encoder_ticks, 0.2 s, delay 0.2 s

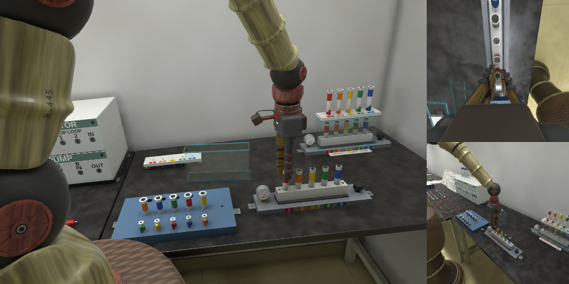R joints 62 25 32 82 0 41 45, 319 -543 915, 0 -1 -100, -96 28 0, 14. Torso joints 254. Base. Camera -278 -142 1352, 86 -28 -43, -35 -93 -9
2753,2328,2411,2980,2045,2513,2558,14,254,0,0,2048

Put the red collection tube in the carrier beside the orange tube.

2753,2328,2414,2982,2049,2505,2554,26,254,0,0,2048
